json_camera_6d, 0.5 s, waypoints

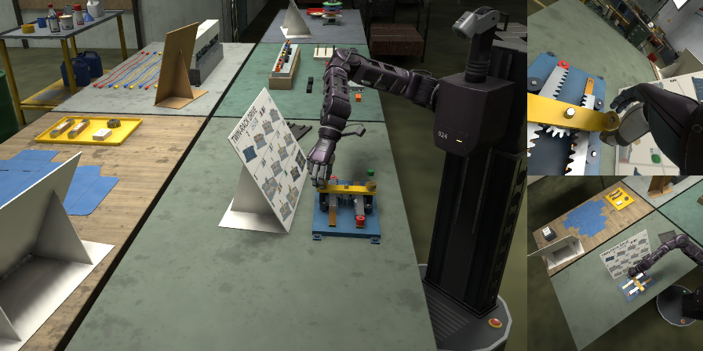R 168 15 1373, 2 88 47, -54 40 -74, 40, tips 12 13 104, 20 65 105, 5 66 105, -8 34 55, -18 33 50. Base. Camera 739, -2 -89 -46
{"arm": {"position": [0.168, 0.015, 1.373], "rotation": [0.844, 0.234, -0.483, -0.536, 0.405, -0.741], "gripper": 0.040, "thumb": [0.012, 0.013, 0.104], "index": [0.020, 0.065, 0.105], "middle": [0.005, 0.066, 0.105], "ring": [-0.008, 0.034, 0.055], "little": [-0.018, 0.033, 0.050]}, "base": [0.000, 0.000, 0.000]}

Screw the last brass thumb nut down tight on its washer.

{"arm": {"position": [0.167, 0.015, 1.374], "rotation": [0.969, -0.132, 0.210, 0.247, 0.442, -0.862], "gripper": 0.030, "thumb": [0.012, 0.018, 0.104], "index": [0.020, 0.060, 0.105], "middle": [0.005, 0.061, 0.105], "ring": [-0.008, 0.034, 0.055], "little": [-0.017, 0.033, 0.049]}, "base": [0.000, 0.000, 0.000]}
